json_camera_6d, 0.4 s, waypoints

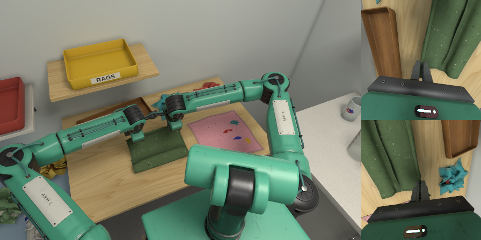R -48 25 1080, -15 37 92, -36 -88 30, 3. L -197 71 1039, -15 38 91, 36 88 -31, 7. Base. Camera 921, 1 -67 -74
{"right": {"position": [-0.048, 0.025, 1.080], "rotation": [-0.921, 0.287, -0.265, -0.361, -0.882, 0.301], "gripper": 0.003}, "left": {"position": [-0.197, 0.071, 1.039], "rotation": [0.921, -0.283, 0.267, 0.360, 0.879, -0.313], "gripper": 0.007}, "base": [0.000, 0.000, 0.000]}

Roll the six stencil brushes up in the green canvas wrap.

{"right": {"position": [-0.035, 0.036, 1.048], "rotation": [-0.921, 0.288, -0.263, -0.346, -0.914, 0.212], "gripper": 0.005}, "left": {"position": [-0.184, 0.082, 1.007], "rotation": [0.921, -0.283, 0.266, 0.346, 0.910, -0.228], "gripper": 0.007}, "base": [0.000, 0.000, 0.000]}
